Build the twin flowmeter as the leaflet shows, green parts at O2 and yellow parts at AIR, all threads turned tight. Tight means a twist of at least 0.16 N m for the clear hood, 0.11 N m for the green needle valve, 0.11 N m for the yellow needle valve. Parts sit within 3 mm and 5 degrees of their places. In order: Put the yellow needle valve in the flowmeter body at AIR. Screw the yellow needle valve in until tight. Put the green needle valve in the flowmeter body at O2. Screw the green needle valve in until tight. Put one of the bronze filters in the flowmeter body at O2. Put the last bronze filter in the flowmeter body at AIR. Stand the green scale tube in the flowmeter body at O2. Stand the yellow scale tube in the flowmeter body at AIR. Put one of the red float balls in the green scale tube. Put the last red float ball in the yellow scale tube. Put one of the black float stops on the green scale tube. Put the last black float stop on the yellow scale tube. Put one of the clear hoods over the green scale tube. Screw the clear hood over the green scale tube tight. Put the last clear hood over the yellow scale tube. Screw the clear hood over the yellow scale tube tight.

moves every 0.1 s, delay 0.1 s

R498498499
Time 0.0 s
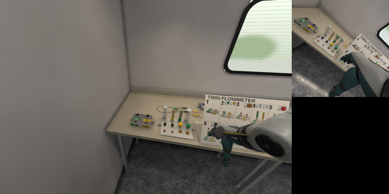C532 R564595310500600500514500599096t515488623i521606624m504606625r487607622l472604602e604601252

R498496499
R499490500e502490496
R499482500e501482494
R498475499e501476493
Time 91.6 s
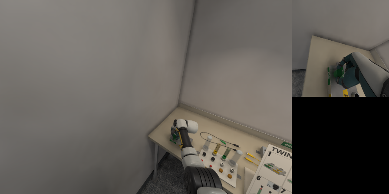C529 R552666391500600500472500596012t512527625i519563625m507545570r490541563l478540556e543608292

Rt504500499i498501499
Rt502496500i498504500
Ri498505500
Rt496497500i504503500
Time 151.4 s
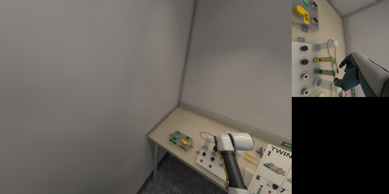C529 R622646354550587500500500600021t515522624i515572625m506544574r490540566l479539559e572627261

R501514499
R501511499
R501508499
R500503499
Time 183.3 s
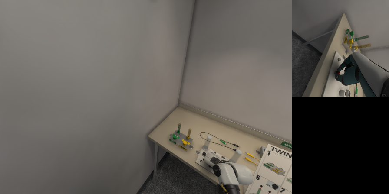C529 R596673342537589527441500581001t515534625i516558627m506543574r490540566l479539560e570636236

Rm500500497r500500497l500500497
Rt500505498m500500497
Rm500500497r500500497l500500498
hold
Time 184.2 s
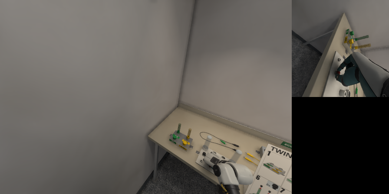C529 R596673342537589527441500581001t515535624i516558626m506544568r490541561l478540555e570636236

R498482503
R496472507
R493465516
R488461527
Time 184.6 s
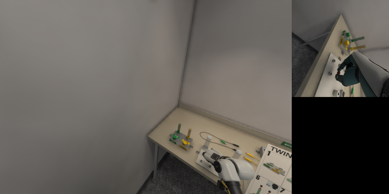C529 R595663345537589527441500581001t515535624i516558626m506544568r490541561l478540555e570635240

R484463535
R482467540
R482471543
R481473544
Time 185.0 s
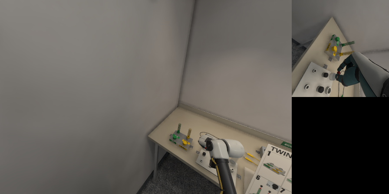C529 R588649362537589527441500581001t515535624i516558626m506544568r490541561l478540555e562631260

R481475545
R480478545
R480482543
R482486537500499500500
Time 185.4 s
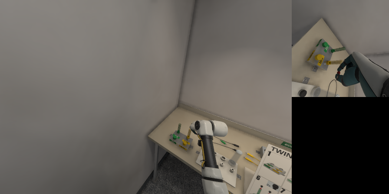C529 R581641381537589527441500581001t515535624i516558626m506544568r490541561l478540555e553620280

R487492527t501505499i500495498
R492498516
R495502507
R498500502
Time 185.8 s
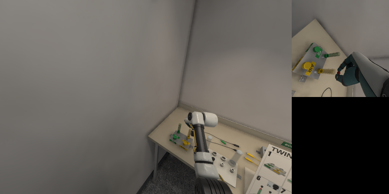C529 R577640389537589527441500581001t515534625i516557625m506544568r490541561l478540555e551614286

hold
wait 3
R499499498
hold
hold
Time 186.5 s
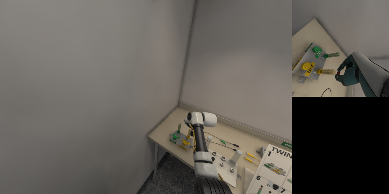C529 R577640389537589527441500581001t515534625i516557625m506544568r490541561l478540555e551614286

hold
R498499499
R498500499
R498502499
R499502499
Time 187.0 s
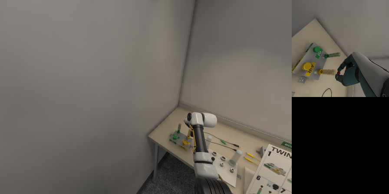C529 R577641389537589527441500581001t515534625i516557625m506544568r490541561l478540555e550615286

R499502499
R499501499
hold
hold
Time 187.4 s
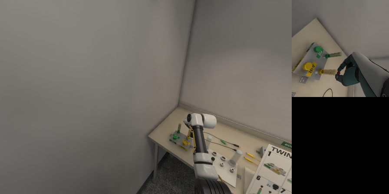C529 R577642389537589527441500581001t515534625i516557625m506544568r490541561l478540555e550615286

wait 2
Rt501504499i500497499
Rt500501500i500499500
Rt500499500i500501500
Rt500497500i500503500
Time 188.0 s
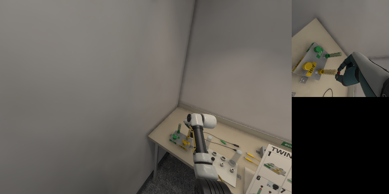C529 R577642389537589527441500581002t515534625i516558626m506544568r490541561l478540555e550615286

Rt500495500i499505500
Rt500489500i499512500m500500502r500500502l500500502
Rt500491500
Rm500500502r500500503
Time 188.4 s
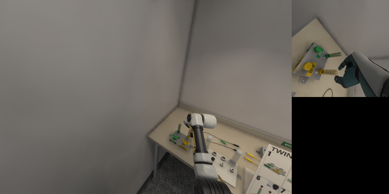C529 R577642389537589527441500581017t515524625i515568626m506544570r490541562l478540557e550615286

Rm500500502l500500502
Rm500500502r500500502
Rm500500502r500500502
Rm500500502l501499501
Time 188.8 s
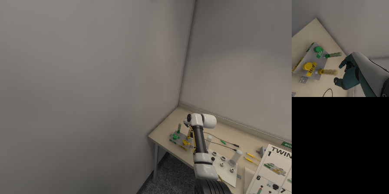C529 R577642389537589527441500581020t515523625i515571626m507544572r490541565l478540559e550615286

Rm500500502
Rm500500502
hold
R499493499
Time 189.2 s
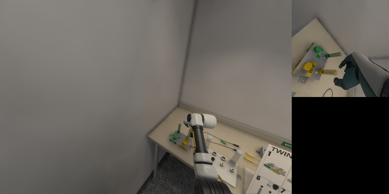C529 R577642389537589527441500581020t515522625i515571626m507543574r490541566l479539559e550615286

R499488498
R503483491
R508484481500500499500
R515494469
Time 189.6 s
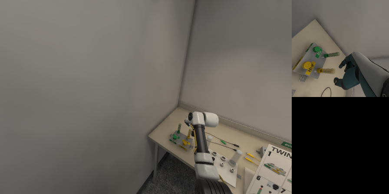C529 R579637386537589527441500581020t515522625i515571626m507543574r490541566l479539559e552616284

R520506460501500499500
R522518458
R520527462
R518535467500501499500
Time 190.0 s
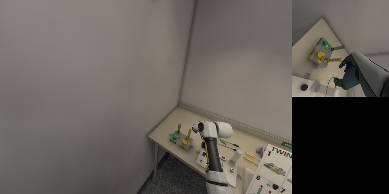C529 R587644370538588528441500580020t515522625i515571626m507543574r490541566l479539559e560627269

R515539472
R512538478500500499500
R509532485
R505523492
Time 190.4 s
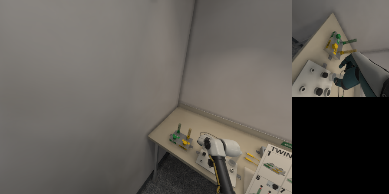C529 R593660360539588528441500581020t515522625i515571626m507543574r490541566l479539559e564632256

R502515497
R500506500501500499500
hold
R499498499
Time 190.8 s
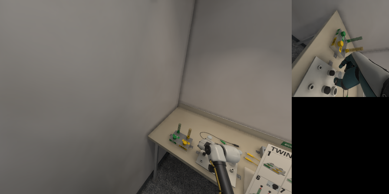C529 R594664360540587529441500581020t515522625i515571626m507543574r490541566l479539559e564633255

hold
hold
hold
R500503500
R500508501500500501500
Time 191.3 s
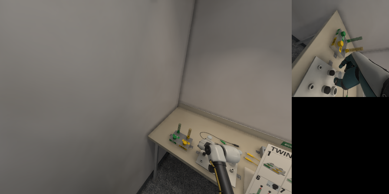C529 R594665360540587529441500581020t515522625i515571626m507543574r490541566l479539559e564633255

R500512501
R501512502
R500511501
R500507500
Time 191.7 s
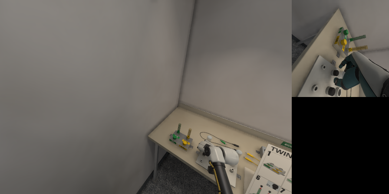C529 R595670361539588529441500581020t515522625i515571626m507543574r490541566l479539559e564633255

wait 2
R499498500
hold
Rt500506500i500494500
hold
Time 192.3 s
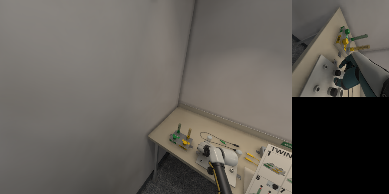C529 R595672361539588529441500581020t515523625i515571626m507543574r490541566l479539559e564633255

Rt500506500i500494500
Rt500506500i500494500
Ri501494500
Rt500505500i501493500
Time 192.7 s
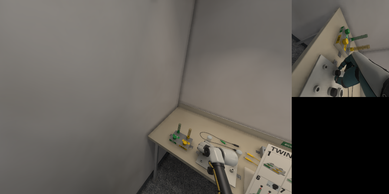C529 R595672361539588529441500581008t515530625i515563626m507543574r490541566l479539559e564633255

Rt500502499i500497499
R499499499t501508497i501492497m500500499r500500499
Rt501514495i502487495m500500497r500500497l500500497
Rt502518494i503484494
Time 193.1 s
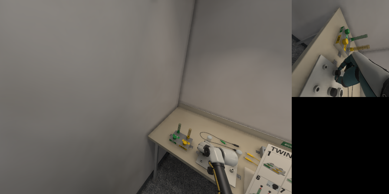C529 R595672361539588529441500581007t515531624i515561625m507544574r490541565l479539559e564633255

Rm500500497r500500497
Rm500500497r500500497l501501498
Rt502516495m500500497l501501498
Rm500500497r500500497l501501498
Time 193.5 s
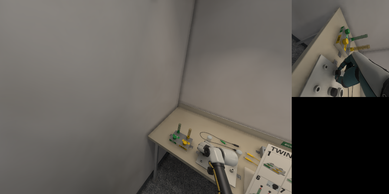C529 R595672361539588529441500581006t515532624i516560625m507544569r491541561l479540555e564633255

Rm500500497l500500498
Rm500500497r499500497l500500498
R499497499
R499492499m500500497r500501498l500501498
R498485500
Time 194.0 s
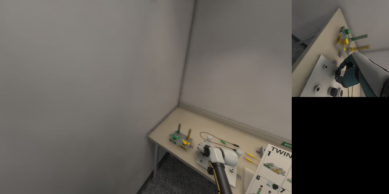C529 R595671361539588529441500581006t515532624i516560625m507544565r490541558l479541552e564633255

R494474501
R488465504m500501499r499501499l500501499
R477461511500499500500
R467461519500498500500
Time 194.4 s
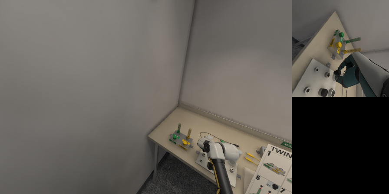C529 R590658363539587529440499580006t515532624i516560625m507545563r490542556l478542551e561632259

R462464526500498499500
R462468531500498499500
R464472535499498500500
R466475538500498500500
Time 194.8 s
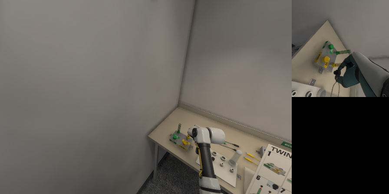C529 R575645376538587530438500579006t515532624i516560625m507545563r490542556l478542551e549626274

R469477542500498500500
R473480544
R479484542501499500500
R484490537
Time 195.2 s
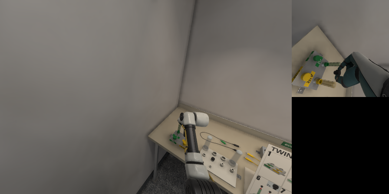C529 R564638394537588530437500577006t515532624i516560625m507545563r490542556l478542551e542612289

R491497526501499500500
R496501515
R499502506
hold
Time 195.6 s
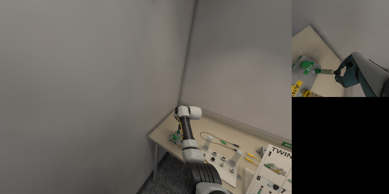C529 R562638402537588531436500577006t515532624i516560625m507545563r490542556l478542551e542604295

hold
hold
hold
R499500498
R499502498t503516495r500501499
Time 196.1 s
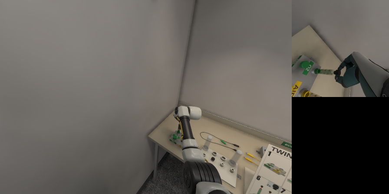C529 R562638402537587531436500577006t515532624i516560625m507545563r490542556l478542551e542604295

R499502498
R499502498
R498503499
R498503499
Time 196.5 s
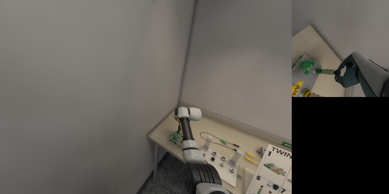C529 R562640402537587531436500577006t516531624i516560625m507545563r490543556l478542551e542605294

R499503499
R499504499
R499503499
R499502499
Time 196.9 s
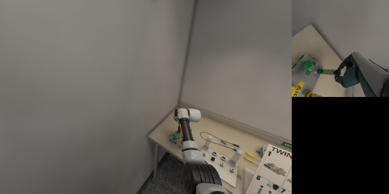C529 R562642402537587531436500577006t516531624i516560625m507545563r490543556l478542551e542605294

hold
hold
hold
R499499499
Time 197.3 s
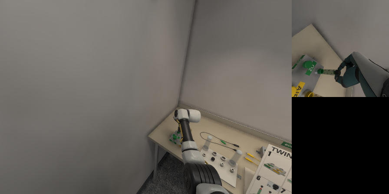C529 R562642402537587531436500577006t516531624i516560625m507545563r490543556l478542551e542605294

hold
hold
Rt501508498i501492498
Rt500501500i500499500
Rt500498500i500502500
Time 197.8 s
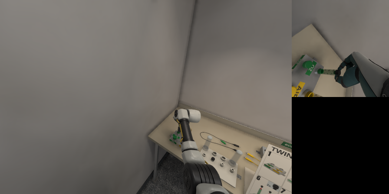C529 R562642402537587531436500577007t516531624i516561626m507545563r490543556l478542551e542605294

Rt500496500i500504500
Rt500492500i500509500m500500502r500499502l500499501
Rt499492500i499509500m500500504r500498506l501497503
Rt499496500i499505500m500500506r500499504l500499504
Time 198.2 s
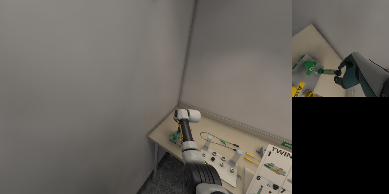C529 R562643402537587531436500577018t515524624i516569626m507545565r490541558l478541552e542605294

Rm499500506r500499503l500499503
Rm499500506r500499505l500499505
Rm500500502
Rm500500502r500500504l501500504
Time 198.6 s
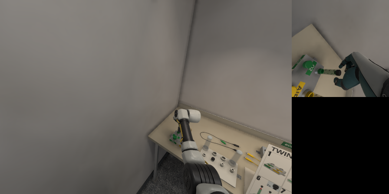C529 R562643402537587531436500577020t515523624i515571626m506544572r490540564l478539558e542605294

Rm500500502l501500502
R499495499m500499503r500500501
R499490499m500500501
R500484493m500500501
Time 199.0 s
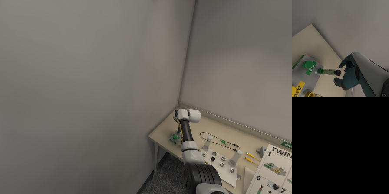C529 R562641402537587531436500577020t515523624i515571626m506544574r490540566l479539560e542605294

R502482484
R508487472
R515495460500501500500
R521504453
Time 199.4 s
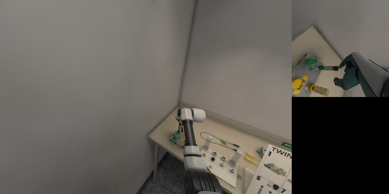C529 R566636392537587532436499577020t515523624i515571626m506544574r490540566l479539560e543614287

R525511451499502500500
R529515453
R531518456499502500500
R533520458
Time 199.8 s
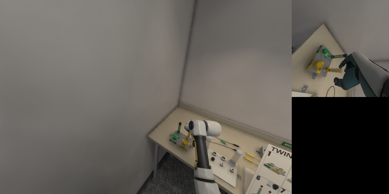C529 R578643372538587530438500579020t515523624i515571626m506544574r490540566l479539560e552627271

R534521462500502500500
R536523465
R537525468500502500500
R536526473
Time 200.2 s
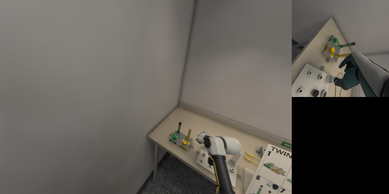C529 R593653357539587529440500580020t515523624i515571626m506544574r490540566l479539560e567633254

R531525480
R523522487
R513517494499501500500
R505509498
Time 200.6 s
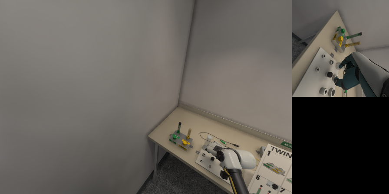C529 R603663351539588528441500581020t515523624i515571626m506544574r490540566l479539560e574632246

R500503500
hold
hold
hold
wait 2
